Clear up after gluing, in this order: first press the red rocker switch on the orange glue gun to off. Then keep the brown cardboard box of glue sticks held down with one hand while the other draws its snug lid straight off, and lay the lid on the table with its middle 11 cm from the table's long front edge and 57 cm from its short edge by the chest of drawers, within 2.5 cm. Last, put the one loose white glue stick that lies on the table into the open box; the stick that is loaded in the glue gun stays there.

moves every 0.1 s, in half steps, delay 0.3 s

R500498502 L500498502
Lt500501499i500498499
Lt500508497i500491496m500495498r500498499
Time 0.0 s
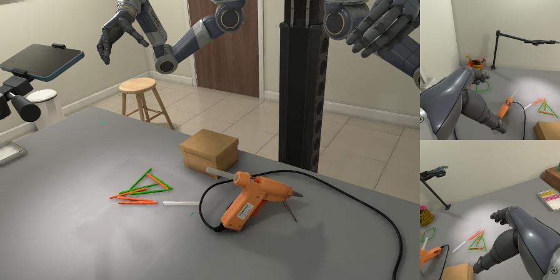C530 R439558487543562435413508451096t515488623i521606624m504606625r487607622l472604602e452591574 L569545407430570512533516593096t515512623i521394624m504394625r487393622l472396602e643582449

R502500502 Lt499515492i500484491m500490494r500492495l499495497
Lt501520487i500478485m500481487r500485490l499489492
L502500502t501517487m500481486r500483488l498482484
Lt499510491i500490490m500487490l499487487
Lt499506494i500495494m500494494r500492494
Lr500494495l499495494
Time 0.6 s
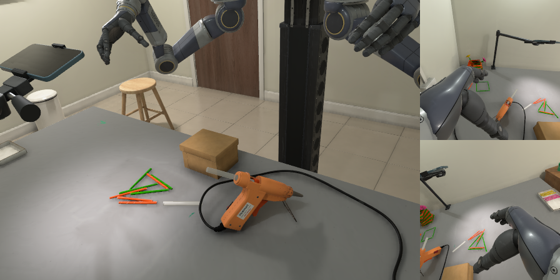C530 R439558487543562435414508451096t515488623i521606624m504606625r487607622l472604602e452591574 L569545407430571512533516593096t516528614i521377615m504380616r487382615l471388597e643582449

Lm500499499l500498497
Rt507504501i500503499m500501500 Ll500498498
Rt537527501i501509496m500509499r500504499
Rt558557487i503525486m500522495r499513495l497504497
Rt550582467i505530479m500539482r497528485l494509493
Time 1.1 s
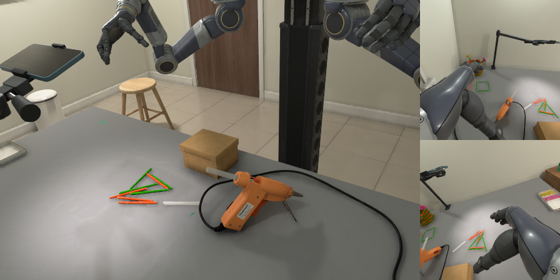C530 R439558487543562435413508451096t515488623i521606624m504606625r487607622l472604602e452591574 L569545407430570512533516593096t515536607i521370607m504370608r487370605l470376584e643582449

Rt510588453i505530475m500535479r496531480l490516486
Rt486561464i503516485r496521484l491516485
Rt479531482i501505495l494508492
Rt488510496i501501498m501499501r499502498
Rt496497506i501490509m501476517r500489509l499499500
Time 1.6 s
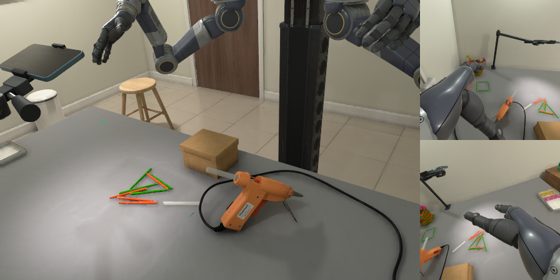C530 R439558487543562435413508451044t576584586i526638603m504648607r484638605l465614595e452591574 L569545407430570512533516593096t515536607i521370607m504370608r487369605l469375584e643582449

Rt491489513i502486512m501419517r503443521l503475513
Rt484483516i502474518m501395476r507403494l511434504
Rt476483512i501478513m501419445r507413452l516423471
Rm501468448r506454439l511449450
Rt490495500i500493503m500496477
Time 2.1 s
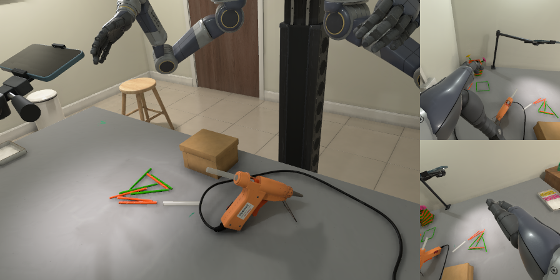C530 R439558487543562435413508451004t554594587i528630610m505595626r484606620l463603602e452591574 L569545407430570512533516593096t515536607i521370607m504370608r487369605l469375584e643582449

Rt497497499m500500493l503501484
Rt500497501m500501495r500501497l501501495 Lt500499501i500501501m500501501r500501501l500501501
R506502498t500498501 L496506502500498500500t500492507i500509508m500509508r500509508l502508509
R513508489502502498500 L492516500500494502500t500488510i500512510m500512510r500512510l502510510
R527518474504502494500 L482536497502490504500t500489508i500512509m500512509r500513510l502509509
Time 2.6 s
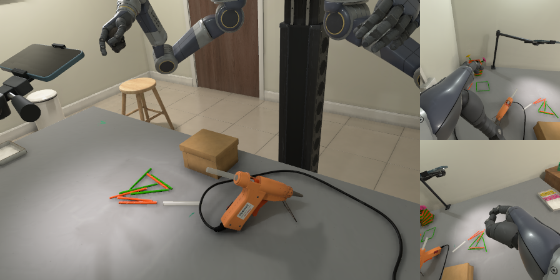C530 R439558487543562435413508451000t533580594i529610621m505539567r490537559l478537556e452591574 L569545407430570512533516593096t515536607i521370607m504370608r487369605l469375584e643582449

R540530460506504492500 L472556494506484504500t500492505i500513508m500513508r500513509l501510508
R551538447506506492500 L461572490506480506500t500495503i500512508m500512508r500513507l500510508
R559542440507506490500 L455582489506476506500t500496502i500511507m500512506r500513505l500510507
R560544438507506488500e508510461 L453586489506474506500t500497502i500513505m500512503r500513502l500510506e474562530
R560546438507506488500e508508459 L453586489506474506500t500495502i500513502m500513500r500511501l501508505e472560532
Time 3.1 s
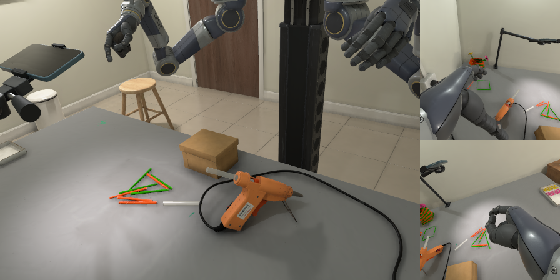C530 R446564480545562435413514453000t533578595i529609621m506540564r490538559l478537554e454594568 L564555406428569508523514596096t515523617i521386619m504386621r487386618l472389597e640592453

R562546438507506490500e511508455 L453586491506476506500t500492504i500510501m500512500r500513500e464560534
R562546436507506490500e513508449 L451588491506476506500t500490505i500511500m500512500r500511500e458558537
R560546436507506488500e515506449 L451588489506474506500t500490504i500504500m500505500r500505500l500504502e456556539
R560546438509506487500 L453588489506474506500t500489502i500504500m500505500r500503500l500508503e454552539
R560546438507506488500 L455582489506476506500t500489501i500503500l500508503e456544539
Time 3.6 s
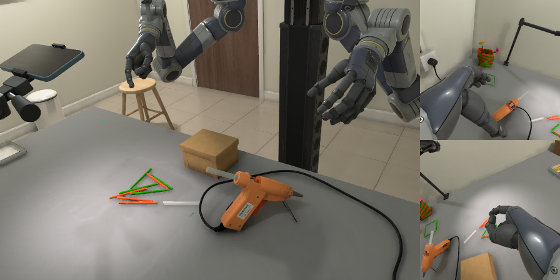C530 R463576462548562437413527459000t533578595i529609621m506540564r490538559l478537554e456596557 L550578401423564494500508600094t515515622i521405626m504406625r487407622l472401605e631609462

R560546438507506488500 L459574490506478506500t500489500r500502500l500502501e460534534
R562546438507506490500 L468558494504482504500t500498500i500500499l500502501e467524526
R562544436507506490500 L480540497504488502500t500490501i500507500m500504500e479516515
R560544436507506488500 L490522499502492502500t500498500i500501500m500501500e488508507
R560546438507506488500 Lt500499499m500499500e496502502
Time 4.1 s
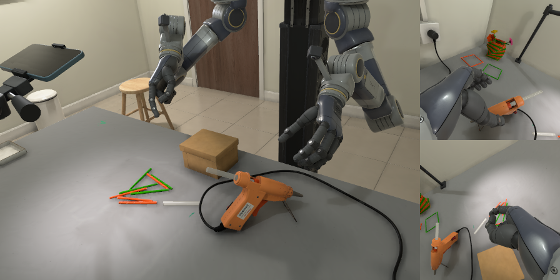C530 R479589445552561440414540467000t533578595i529609621m506540564r490538559l478537554e462597542 L538600398423561482478501598070t515498625i521412626m504412625r487412622l472408608e620620471

R560546438507506490500 Lt500501499i500497500m500498500
R560544438507508490500 Lt500499500i500501500m500501500
R560544438507508488500 Lt500499500i500499500m500499500
R560544438507506488500 Lt500499500
R557542443507506490500e541484452 Li500499500m500499500
